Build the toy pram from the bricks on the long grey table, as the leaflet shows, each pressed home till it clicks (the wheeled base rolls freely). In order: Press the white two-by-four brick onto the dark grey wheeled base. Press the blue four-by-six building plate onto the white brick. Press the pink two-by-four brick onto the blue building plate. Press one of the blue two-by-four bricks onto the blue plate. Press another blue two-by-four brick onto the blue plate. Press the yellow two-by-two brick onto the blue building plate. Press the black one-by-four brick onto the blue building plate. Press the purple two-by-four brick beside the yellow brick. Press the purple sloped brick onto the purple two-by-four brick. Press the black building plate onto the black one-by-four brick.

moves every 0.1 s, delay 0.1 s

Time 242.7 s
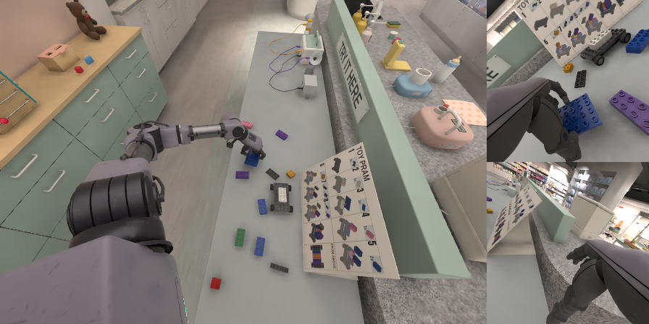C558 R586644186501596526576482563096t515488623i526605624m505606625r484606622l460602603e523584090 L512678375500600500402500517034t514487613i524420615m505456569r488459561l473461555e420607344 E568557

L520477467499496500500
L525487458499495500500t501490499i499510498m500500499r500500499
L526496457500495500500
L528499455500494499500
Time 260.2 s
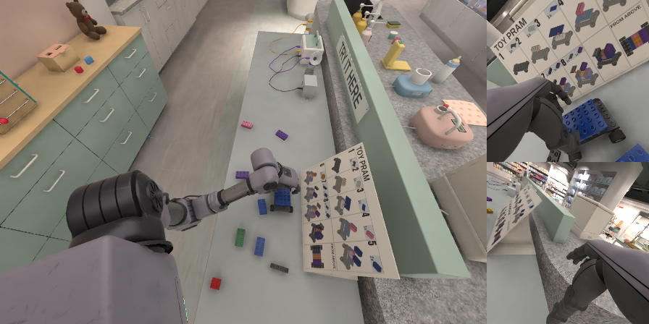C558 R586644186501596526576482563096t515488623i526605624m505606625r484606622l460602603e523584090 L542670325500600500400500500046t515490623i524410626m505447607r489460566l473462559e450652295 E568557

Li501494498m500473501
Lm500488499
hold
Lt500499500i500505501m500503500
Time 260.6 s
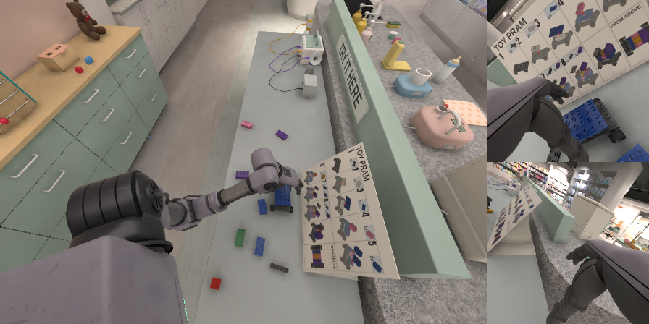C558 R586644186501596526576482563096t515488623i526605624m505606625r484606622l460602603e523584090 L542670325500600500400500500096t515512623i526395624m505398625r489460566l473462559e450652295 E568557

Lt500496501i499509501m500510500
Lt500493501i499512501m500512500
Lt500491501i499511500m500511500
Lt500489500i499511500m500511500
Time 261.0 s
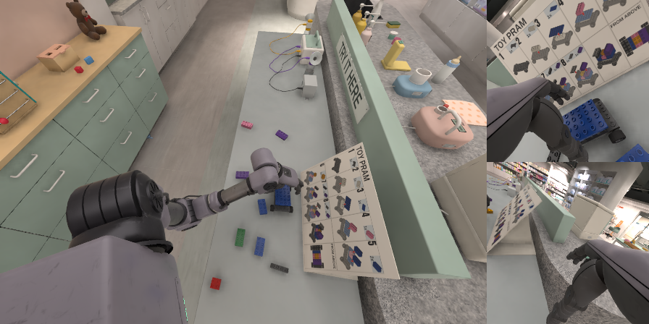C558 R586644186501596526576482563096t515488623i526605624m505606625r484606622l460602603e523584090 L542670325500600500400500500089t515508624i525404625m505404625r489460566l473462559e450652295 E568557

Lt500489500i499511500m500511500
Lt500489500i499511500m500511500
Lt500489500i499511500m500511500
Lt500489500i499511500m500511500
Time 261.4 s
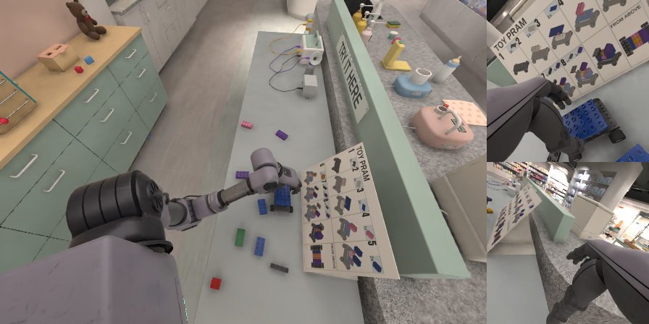C558 R586644186501596526576482563096t515488623i526605624m505606625r484606622l460602603e523584090 L542670325500600500400500500062t515495624i524418625m505417625r489460566l473462559e450652295 E568557

Lt500489500i500505500m500505500
Lt500489500i500504500m500505500
Lt500495499i500503499m500503499r500500499
Lt500501500i500501500m500501500r500499500
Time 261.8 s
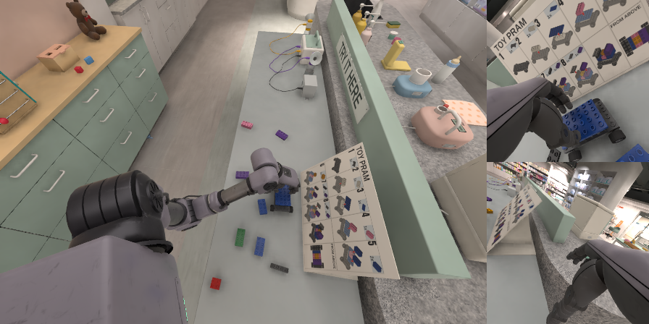C558 R586644186501596526576482563096t515488623i526605624m505606625r484606622l460602603e523584090 L542670325500600500400500500040t515482624i523427625m505427625r489460566l473462559e450652295 E568557

Lt500501500i500501500m500501500
Lt500498500i500499500
Lt501487498i500505499m500505499r500500498l500500499
Lt500498500i500501500m500500501r500501500l500500501
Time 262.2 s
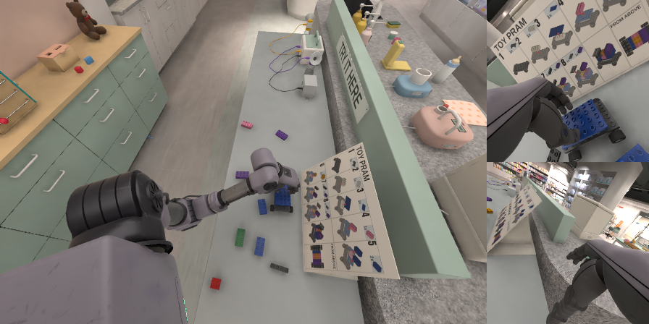C558 R586644186501596526576482563096t515488623i526605624m505606625r484606622l460602603e523584090 L542670325500600500400500500035t515479624i523429625m505429625r489459566l473462559e450652295 E568557

Lt500497500i500501500m500502500l500500501
Lt500504501i500498501m500498501r500500501l500500501
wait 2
L500503500m500499500
L499505500
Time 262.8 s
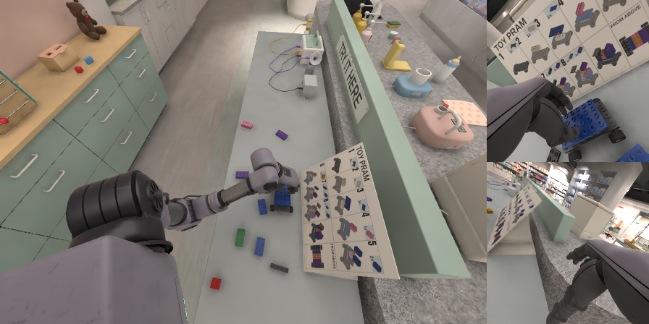C558 R586644186501596526576482563096t515488623i526605624m505606625r484606622l460602603e523584090 L542670325500600500400500500032t515477624i523429625m505430626r489460566l473462560e450652295 E568557

L499505499
L499504500
L499506500
L497510500
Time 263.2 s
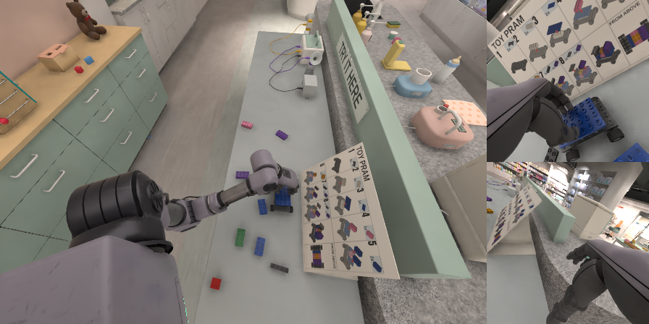C558 R586644186501596526576482563096t515488623i526605624m505606625r484606622l460602603e523584090 L541672325500600500400500500033t515477624i523429625m505429626r489460566l473462560e449653294 E568557

L496513499
L495517499
L495517498
L494517497499501502500
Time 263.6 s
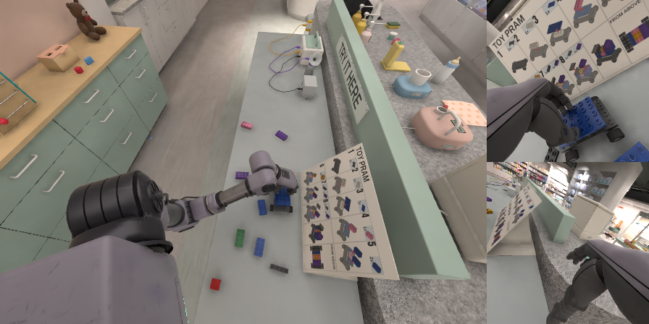C558 R586644186501596526576482563096t515488623i526605624m505606625r484606622l460602603e523585090 L541673325502600501400502500033t515478624i523429625m505429625r489460566l473462560e448653294 E568557

hold
hold
Lt500496500i500502500m500502499r500500499l500500498
L496514496t500494500i500503500m500503499r500500497
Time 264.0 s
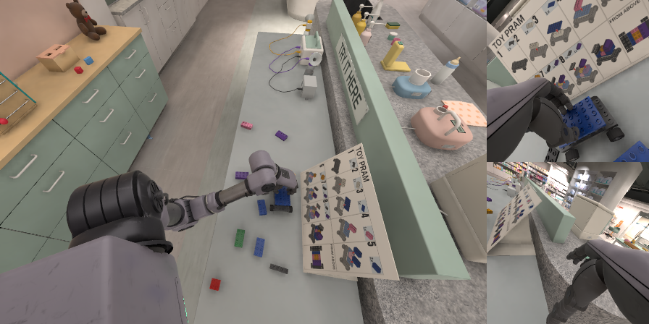C558 R586644186501596526576482563096t515488623i526605624m505606625r484606622l460602603e523585090 L541673325501600500400501500033t515477624i523429625m505429625r489460566l473462560e447652294 E568557

L497509496l500500497
L499504497r500500497
L500501498r500500497l500500498
L500499500t500499500i500502500m500499500l500500498
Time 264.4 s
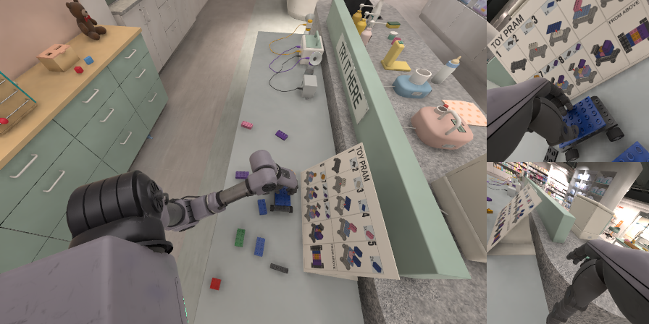C558 R586644186501596526576482563096t515488623i526605624m505606625r484606622l460602603e523584090 L541673325501600500400501500028t515473624i523429625m505432624r489460563l473462557e449653294 E568557

Lt500505501i500499501m500497501r500500504l500500503
hold
Li500498500
hold
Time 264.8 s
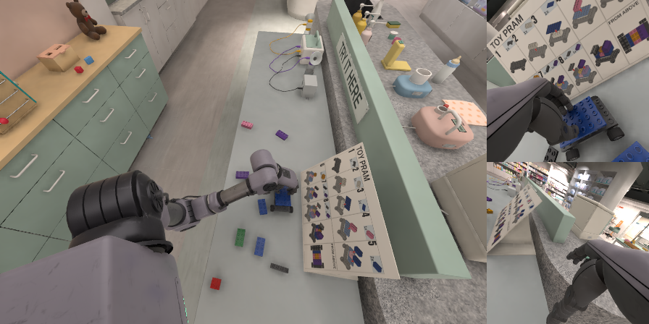C558 R586644186501596526576482563096t515488623i526605624m505606625r484606622l460602603e523584090 L541672325500600500400500501030t515475625i523430626m505430625r489460565l473463558e449652294 E568557

R500500500 Lt500499500i500501500m500501500
Lt500503500i500498500m500498500
L500499500i500497500m500497500
hold
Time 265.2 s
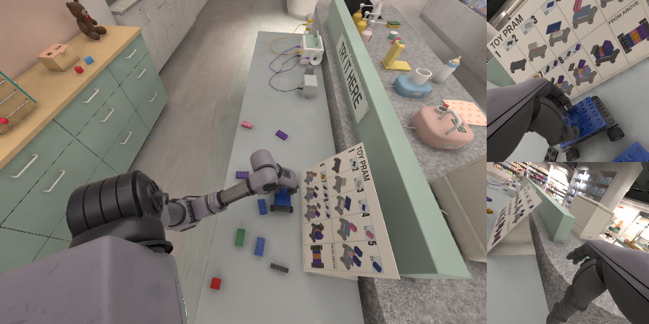C558 R586644186501596526576482563096t515488623i526605624m505606625r484606622l460602603e523584090 L541672325500600500400500501033t515477625i523429626m505429625r489460566l473462560e449652294 E568557

L500499500
L500499500
L500499500
L500497500
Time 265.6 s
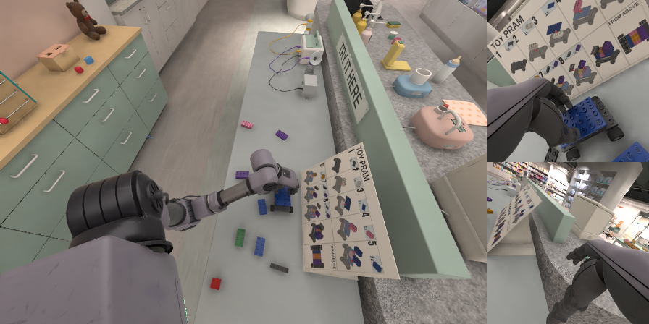C558 R586644186501596526576482563096t515488623i526605624m505606625r484606622l460602603e523584090 L541672325500600500400500501038t515479625i523426626m505427625r489460566l473462560e449652295 E568557

L500495500
L500487501
L499476504500499500500
L494475519500494500500
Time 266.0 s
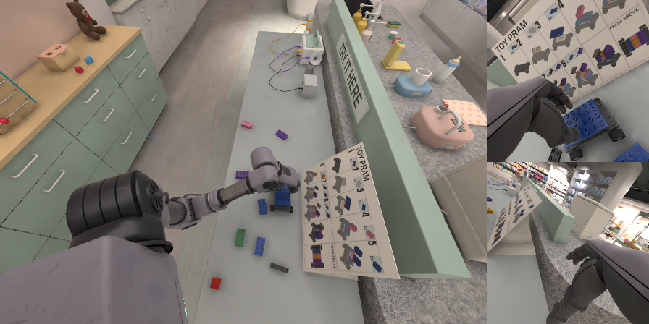C558 R586644186501596526576482563096t515488623i526605624m505606625r484606622l460602603e523584090 L541666325500600500400500500038t515479625i523426626m505427625r489460566l473462560e450651298 E568557

L487482537500489500500
L481491551500486500500
L479500556500484500500
L479504557500483500500
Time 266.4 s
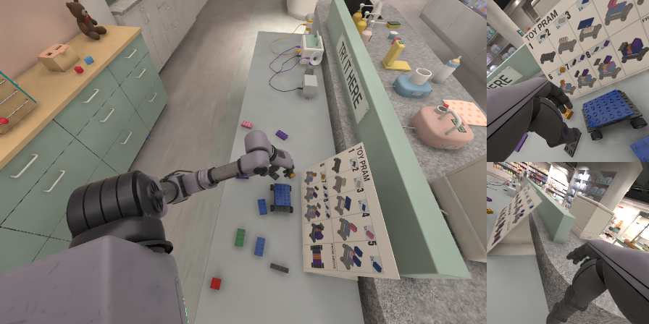C558 R586644186501596526576482563096t515488623i526605624m505606625r484606622l460602603e523584090 L535661342500600500401500483038t515479625i523426626m505427625r489460566l473462560e441644315 E568557

L481505555500483500500
L480505557500483499500
L480505558500483499500
L480505557501483500500
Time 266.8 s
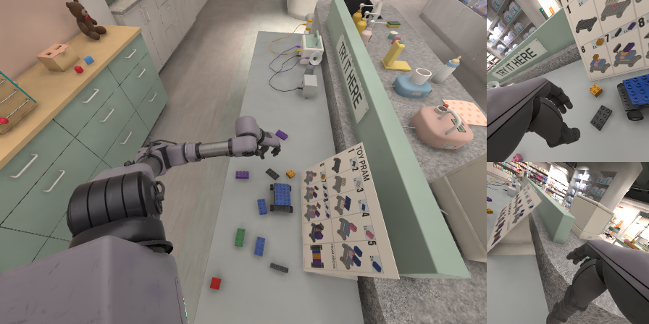C558 R586644186501596526576482563096t515488623i526605624m505606625r484606622l460602603e523584090 L526663367500600499409500458038t515479625i523426626m505427625r489460566l473462560e426625334 E568557

L480505557501483500500
L480505557501483500500
L480505556501484500500
L480505556501484500500
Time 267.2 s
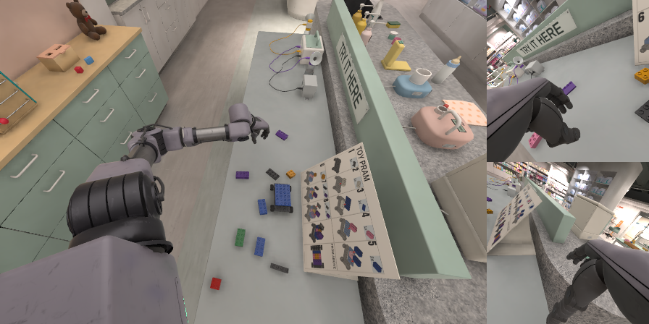C558 R586644186501596526576482563096t515488623i526605624m505606625r484606622l460602603e523584090 L516665396500600500425500434038t515479625i523426626m505427625r489460566l473462560e424613342 E568557

L480506556500483500500
L480506555500483500500
L480506556501483501500
L482510554501484501500
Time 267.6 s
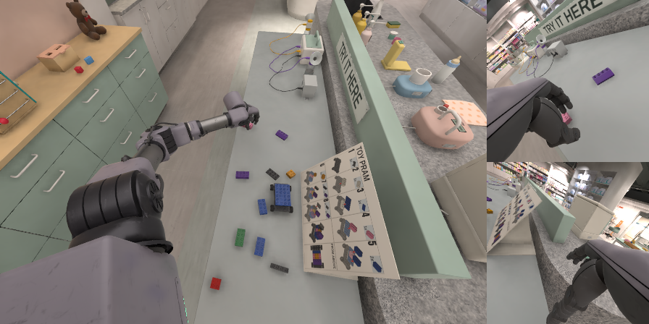C558 R586644186501596526576482563096t515488623i526605624m505606625r484606622l460602603e523584090 L508667418501600499441500419038t515479625i523426626m505427625r489460566l473462560e431614343 E568557

L484515548501485501500
L489519532501490501500
L496521515501495501500
L500516504
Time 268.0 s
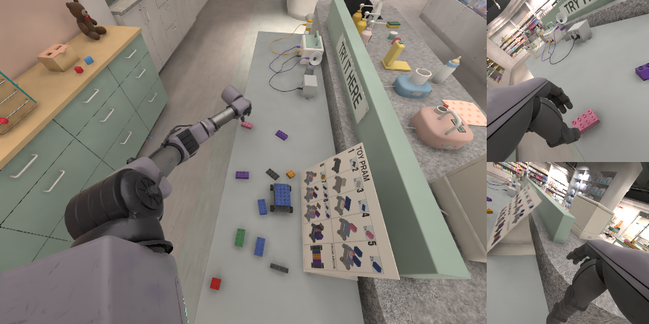C558 R586644186501596526576482563096t515488623i526605624m505606625r484606622l460602603e523584090 L502673436501600499457500410038t515479625i523426626m505427625r489460566l473462560e448618344 E568557

L501508499
L501502499
hold
hold
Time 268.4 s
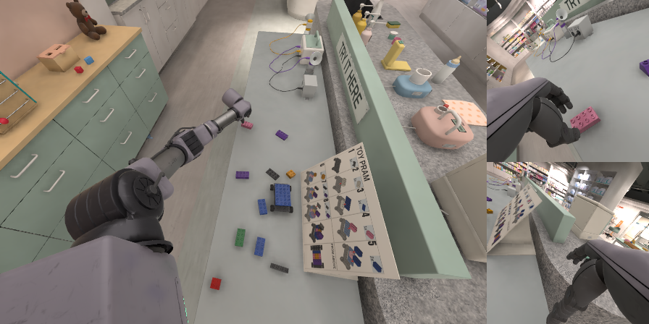C558 R586644186501596526576482563096t515488623i526605624m505606625r484606622l460602603e523584090 L502676436500600500458500409038t515479625i523426626m505427625r489460566l473462560e451619343 E568557

hold
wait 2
L501500500
hold
hold
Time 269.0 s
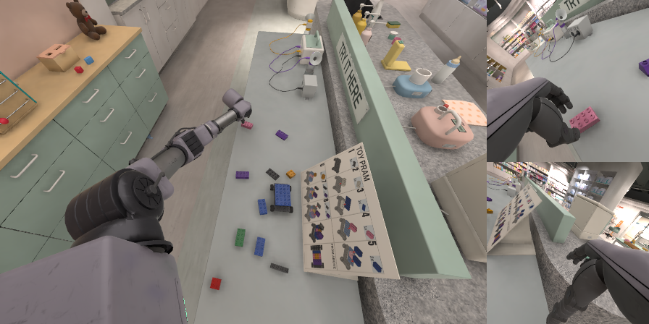C558 R586644186501596526576482563096t515488623i526605624m505606625r484606622l460602603e523584090 L502676436500600500458500409038t515479625i523426626m505427625r489460566l473462560e452619343 E568557

hold
L504506500
L508512500
L509517500
L506520501
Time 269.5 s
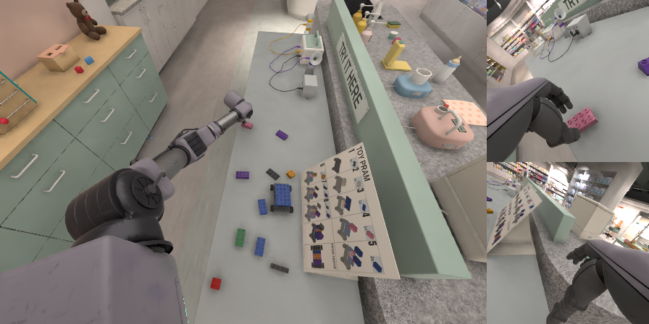C558 R586644186501596526576482563096t515488623i526605624m505606625r484606622l460602603e523584090 L504679436500600500458500409038t515479625i523426626m505427625r489460566l473462560e455620342 E568557

L503518500
L502513499
L500506500
hold
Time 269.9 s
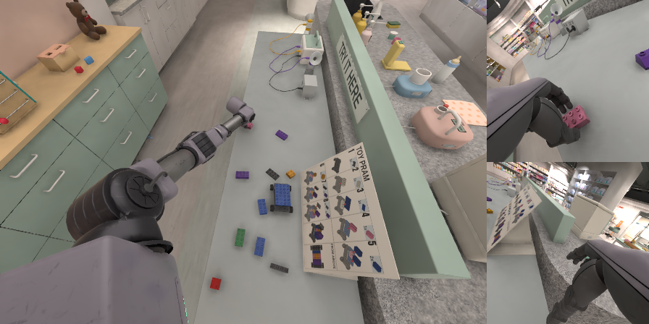C558 R586644186501596526576482563096t515488623i526605624m505606625r484606622l460602603e523584090 L506686436500600500458500409038t515479625i523426626m505427625r489460566l473462560e463620341 E568557

hold
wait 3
L499500501
hold
hold
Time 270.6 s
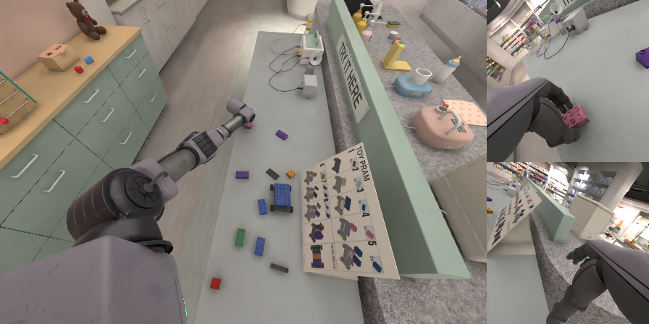C558 R586644186501596526576482563096t515488623i526605624m505606625r484606622l460602603e523584090 L505686436500600500458500409038t515479625i523426626m505427625r489460566l473462560e463620341 E568557

hold
Lt500496500i500502500m500502500
Lt500493500i499505500m500505500
Li499505500m500505500
Lt500494500i499506500m500505500
Lt500498500i500501500m500501500
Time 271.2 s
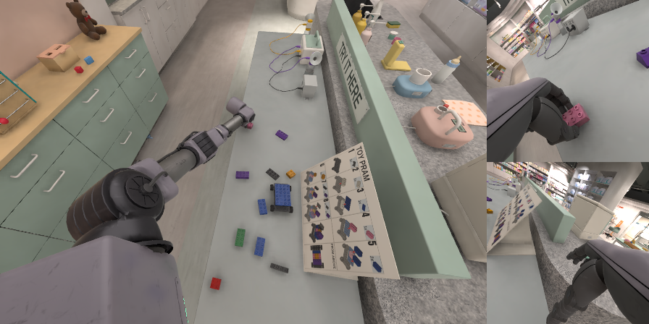C558 R586644186501596526576482563096t515488623i526605624m505606625r484606622l460602603e523584090 L505686436500600500458500409030t515475625i523430626m505430626r489460566l473462560e463620341 E568557

L500500500t501487496i500506498m500506498r500500499l500500499
Lt502475492i499511497m500511496r500500497l500500497
Lt503468487i499516495m500515494
L500497500t503470488r500500497
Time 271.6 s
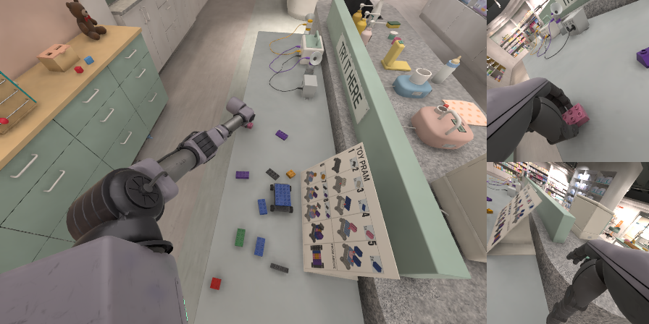C558 R586644186501596526576482563096t515488623i526605624m505606625r484606622l460602603e523584090 L505686436500600500458500409026t515472624i522431625m505431625r489460564l473462558e463620341 E568557

L500486499t503470488i499517495m500516493r500500497l500500498
L502474496500499500500l500500498
L509468482500496500500r500500497l500500498
L516470464500493500500t504470488m500516494r500499497l500500498
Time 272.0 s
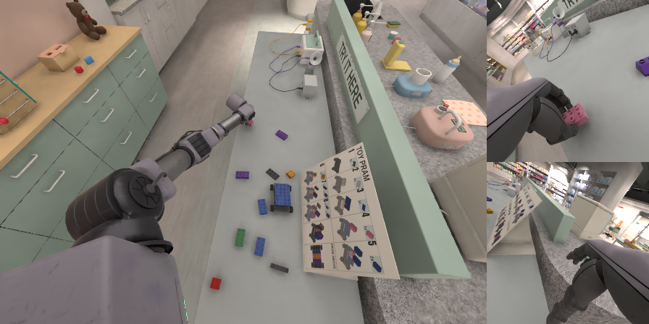C558 R586644186501596526576482563096t515488623i526605624m505606625r484606622l460602603e523584090 L506678435500600500459500409025t514472624i522431625m505431625r489460561l473462555e458621342 E568557

L521480451499490500500
L524490447499489499500r500499497l500499498
L526493446499489499500
L524493448499489500500
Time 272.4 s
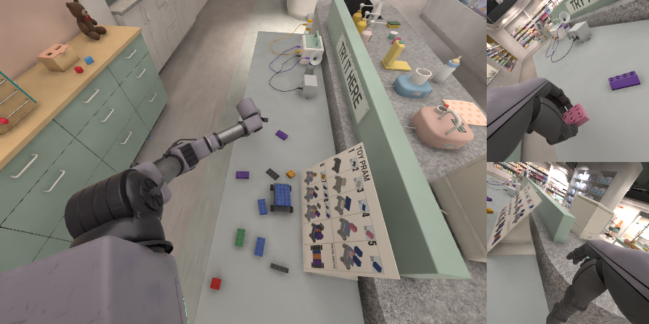C558 R586644186501597526576482563096t515488623i526605624m505606625r484606622l460602603e523584090 L517670411500600501475501403025t515472624i522431625m505431625r488458557l473462553e447630334 E568557

L522494452499490500500r500499499l500499499
L520495458499492500500
L516495465499493501500
L513496473500494501500r500499500l500499499
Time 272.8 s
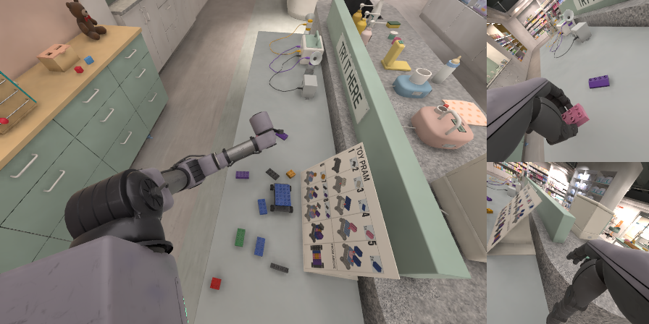C558 R586644186501597526576482563096t515488623i526605624m505606625r484606622l460602603e523584090 L524668394500600501487501401025t515472624i522431625m505431625r488458556l472461552e452637326 E568557

L509498481500496500500
L506499487499498500500
L503500494
hold
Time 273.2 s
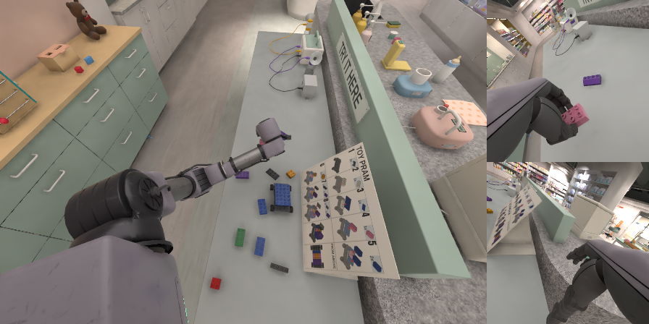C558 R586644186501597526576482563096t515488623i526605624m505606625r484606622l460602603e523584090 L528667386500600500492500400025t515472624i522431625m505431625r488457556l472460551e458641320 E568557

hold
hold
B499497500
B498488500
B496476500
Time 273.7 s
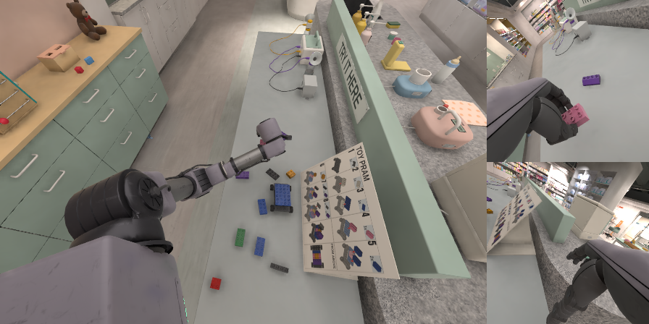C558 R586644185501596526576482563096t515488623i526605624m505606625r484606622l460602603e524584088 L528666385500600500492500400025t515472624i522431625m505431625r488457556l472460551e459641318 E568557

B494464500
B492453500
Lt505470489 B491445500
B491441500
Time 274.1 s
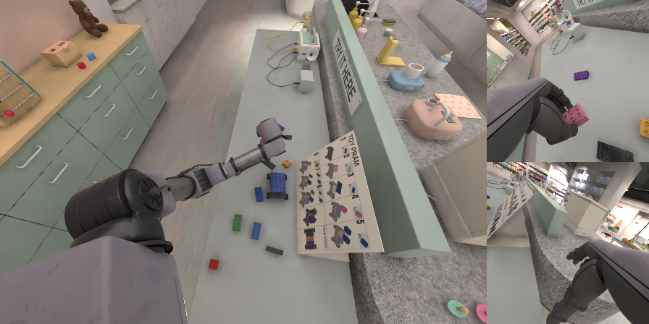C557 R587644186501596526575482563096t515488623i526605624m505606625r484606622l460602603e524583093 L528666386500600500493500400025t515472624i522431625m505431625r488457556l472460551e459641321 E568557

B490439500
B490440501
L499500500 B491444501
B492449500
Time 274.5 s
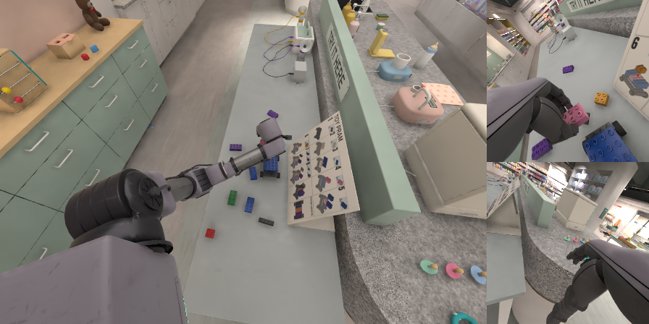C557 R588647184501597526576482563096t515488623i526605624m505606625r484606622l460602603e524587092 L530670384500600500492500400025t516472624i522431625m505432625r488457556l472460551e460644321 E568557

B493457500
B494468500
B496481500
B499493500
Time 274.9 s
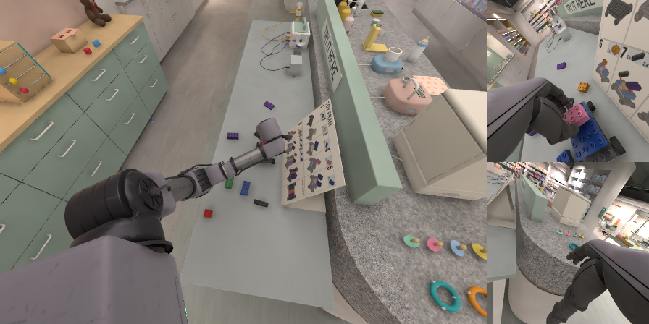C557 R588644188501597526576482562096t515488623i526605624m505606625r484606622l460602603e525584094 L531667389500600500492500400025t516472624i522431625m505432625r488457556l472460551e462641323 E568557

hold
hold
hold
hold
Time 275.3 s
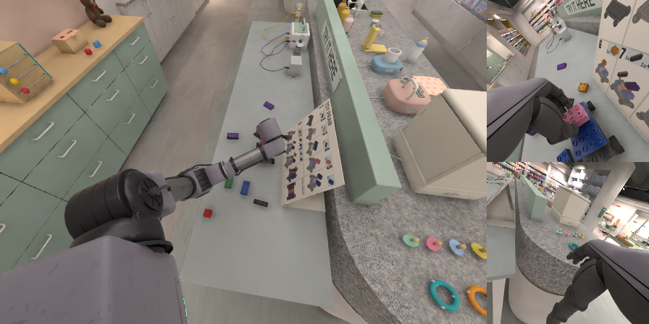C557 R587644190501596526576482562096t515488623i526605624m505606625r484606622l460602603e524584095 L531666391500600500492500400025t516472624i522431625m505432625r488457556l472460551e461641325 E568557

hold
hold
L500504498501501500500
L500507496501502499500
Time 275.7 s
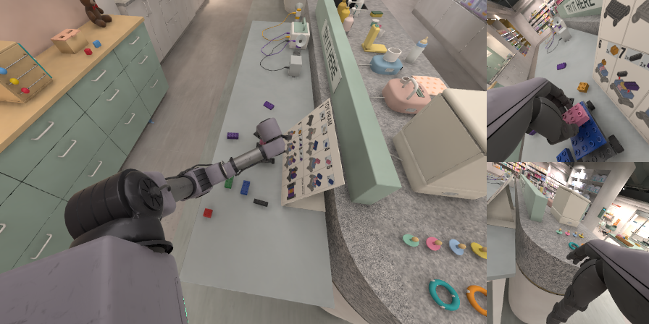C557 R588644190501596526576482562096t515488623i526605624m505606625r484606622l460602603e524584095 L531667391500600501491501400025t516472624i522431625m505432625r488457556l472460551e461641324 E568557

L500508496501502499500
L500507498
L500506499
L500504500
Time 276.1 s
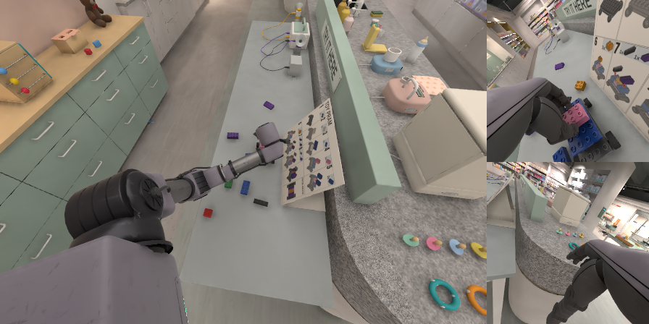C557 R589645183501596526576482563096t515488623i526605624m505606625r484606622l460602603e526584088 L531671382501600501490501401025t516472624i522431625m505432625r488457556l472460551e461643315 E568557

L500503500
L500502500
L500502500
hold
